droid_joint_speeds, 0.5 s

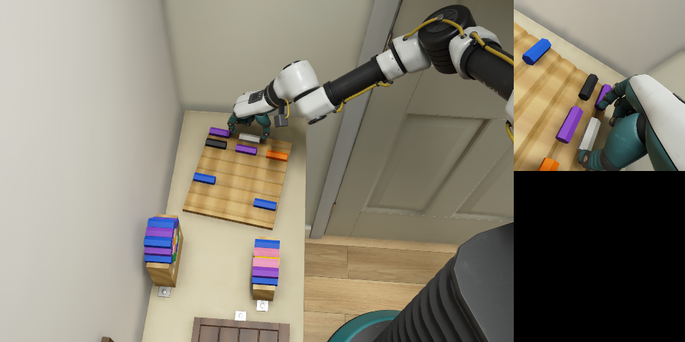R joints -34 68 80 42 -20 47, 300 -657 62, 2 3 -100, 86 -51 0, 42, tips 15 8 125, 15 86 125, 6 43 74, -10 40 66, -22 40 59. Torso joints 452. Camera 533 33 1040, -19 -50 -85, -95 32 2

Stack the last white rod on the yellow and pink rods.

[0.04, -0.03, -0.05, 0.10, 0.00, -0.13, 0.57, 0.000, 0.000, 0.000, 0.000, 0.000, 0.000, 0.000, 0.000, 0.000, 0.000, 0.000, 0.000, 0.000, 0.000, 0.000, 0.000]
